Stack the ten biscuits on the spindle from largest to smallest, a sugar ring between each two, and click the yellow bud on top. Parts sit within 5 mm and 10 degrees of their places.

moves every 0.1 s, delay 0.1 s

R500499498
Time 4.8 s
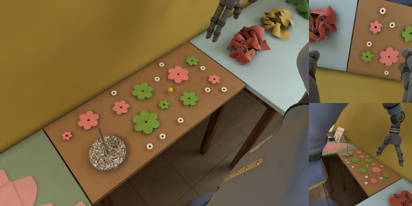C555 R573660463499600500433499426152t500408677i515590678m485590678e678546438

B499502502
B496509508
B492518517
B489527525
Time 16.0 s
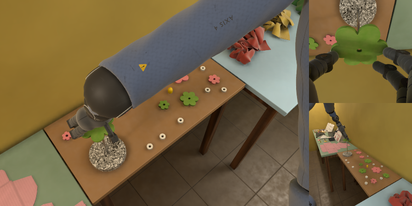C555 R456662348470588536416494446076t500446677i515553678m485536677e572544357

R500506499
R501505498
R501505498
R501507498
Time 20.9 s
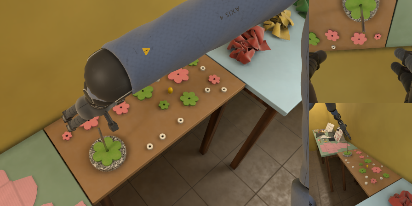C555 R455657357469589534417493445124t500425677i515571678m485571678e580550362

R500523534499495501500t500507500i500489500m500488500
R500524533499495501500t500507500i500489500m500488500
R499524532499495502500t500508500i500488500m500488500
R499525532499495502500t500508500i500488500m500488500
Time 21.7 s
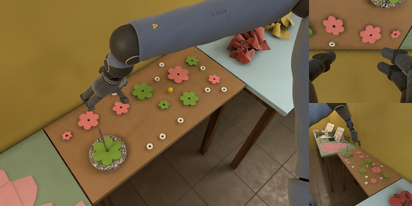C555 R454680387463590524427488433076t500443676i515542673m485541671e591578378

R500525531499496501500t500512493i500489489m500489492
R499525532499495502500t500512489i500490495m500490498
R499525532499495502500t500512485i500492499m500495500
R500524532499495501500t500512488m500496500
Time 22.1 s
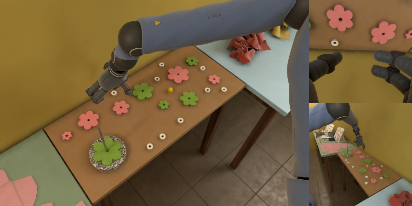C555 R453692402460590519432485428048t500458669i515529660m485528660e594589383

R500524532499495501500t500510492i500497500
R499526531499496501500t500508497e497521507
R499527530499497501500t500506499m500499500e495522507
R500527526500497501500t500501501e494524507
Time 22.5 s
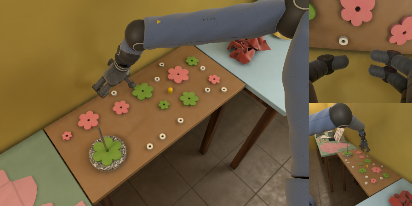C555 R453704416458590514437482424033t500470659i515525660m485525660e593597385

R500527521500498501500t500503500e496523506
R500524513e494523506
R501517506
R501509501
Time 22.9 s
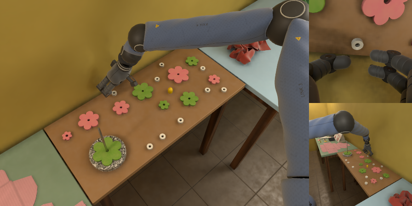C555 R452715424457590512440481423030t500473659i515525660m485525660e591605387

hold
hold
hold
hold
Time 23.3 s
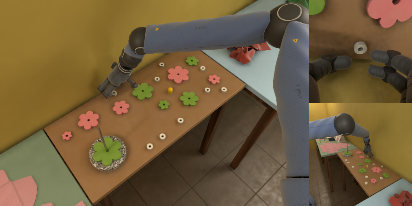C555 R453717424457589512439482423029t500473659i515525660m485525660e591605387

R504505496t500504500i500495500m500495500
R507511494
R506508495t500504500i500495500m500495500
R502501498t500503500i500495500m500495500
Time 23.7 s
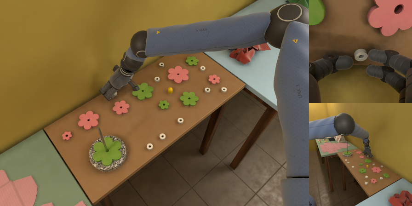C555 R454721423457589512439482423021t500477659i515521660m485521660e592605387

Rt500503500i500495500m500495500
Rt500503500i500495500m500495500
Rt500504500i500495500m500495500
Rt500499500i500499500m500495500
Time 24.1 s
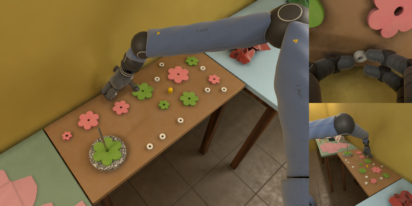C555 R454721423457589512439482423015t500479659i515518661m485515660e592605387

Ri500500499m500495500
Ri500500499m500495500
Rm500495500
Rt500503499i500498499m500499499
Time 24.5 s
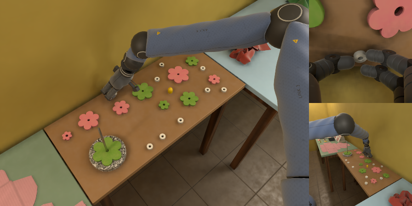C555 R454721423457589512439482423013t500479659i515518660m485510660e592606387

R501498499t500506498i500496499m500498498
Rt500509496i500493497m500497497
Rt500507497i500493498
R501496498t500506497m500499499
R501488496t500503498i500495498m500502501
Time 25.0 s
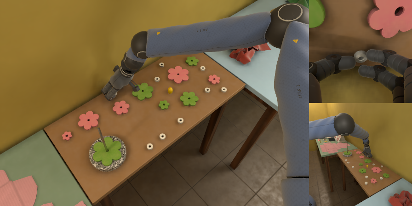C555 R454721423457589512439482423010t500481659i515519661m485506658e592605387

R500477493i500494497
R501466483
R502461472
R502459464
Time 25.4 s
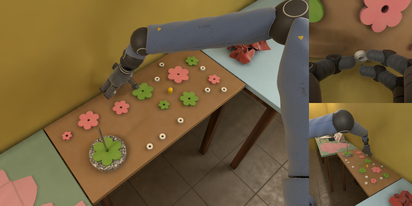C555 R454711418457589513439482423011t500480659i515519661m485508659e595597385

R501462459t500504498i500494497m500499500e505479493
R501464458t500505498i500493497e504480493
R501463457i500492496m500498499e504479492
R501463456t500506497m500498499
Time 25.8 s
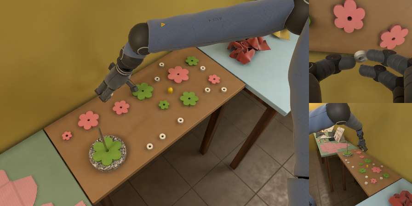C555 R455695401457589513439482423010t500481659i515519661m485508659e597586381

R502463456t500507497i500491496m500498499
R502463457
R501464457t500508496i500490495m500498499
R501464456i500489495m500498499
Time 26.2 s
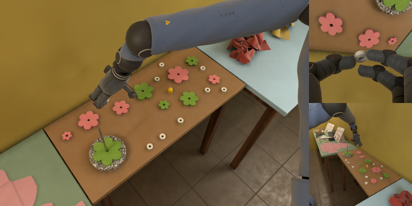C555 R455679383457589513439482423009t500481659i515519661m485506658e599578377

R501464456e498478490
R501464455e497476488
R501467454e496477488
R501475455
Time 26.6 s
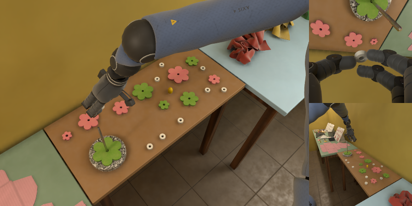C555 R455664364457589513439482423008t500481659i515519661m485504657e598566371

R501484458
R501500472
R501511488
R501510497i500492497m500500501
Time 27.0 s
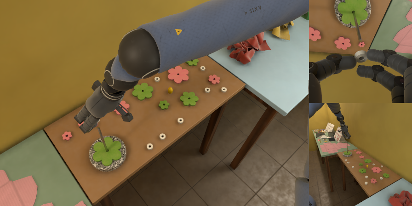C555 R456661350457589513439482423000t500486657i515513659m485504657e594562370

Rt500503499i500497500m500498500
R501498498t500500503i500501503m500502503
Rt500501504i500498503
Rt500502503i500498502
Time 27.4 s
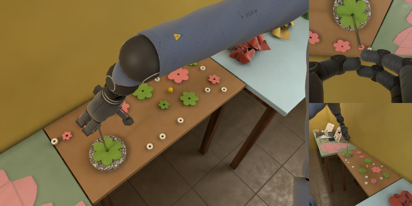C555 R456663350457589512439482423000t500489656i515509659m485505659e594563370

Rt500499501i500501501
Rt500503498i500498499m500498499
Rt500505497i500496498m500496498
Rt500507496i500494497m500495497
